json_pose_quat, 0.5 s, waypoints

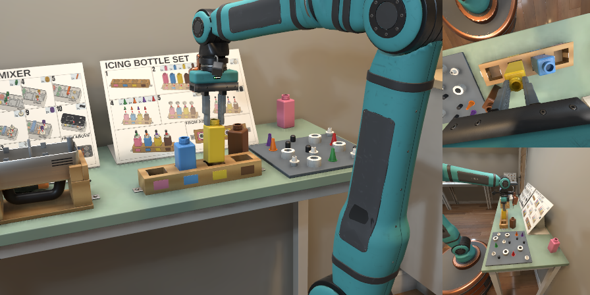R 494 -37 148, -4 9 -100, 39 92 7, 25. Camera -494 848 506, 70 -64 -31, -68 -73 -4
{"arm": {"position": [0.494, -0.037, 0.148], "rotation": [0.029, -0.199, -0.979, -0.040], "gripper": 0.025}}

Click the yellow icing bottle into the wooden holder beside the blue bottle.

{"arm": {"position": [0.492, -0.032, 0.137], "rotation": [0.009, -0.199, -0.980, -0.011], "gripper": 0.000}}
